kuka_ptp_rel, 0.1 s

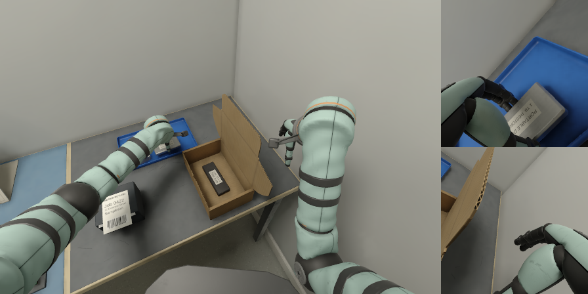R joints 29 -7 -5 125 48 -149 67, 447 -136 246, 0 0 -100, 100 0 0, 81, tips 13 -10 103, 18 89 104, 3 90 105. L joints 42 25 -32 61 31 -77 84, 610 267 31, 0 0 -100, -87 -50 0, 52, tips 13 -7 105, 17 -71 105, 3 -71 105. Torso joints 314. Base. Camera 103 7 656, 63 5 -78, 7 -100 0

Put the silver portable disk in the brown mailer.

L: PTP_REL {A1 -0.29, A2 0.94, A3 1.70, A4 4.86, A5 2.63, A6 -4.57, A7 -0.67}
L: GRIP(37.5)
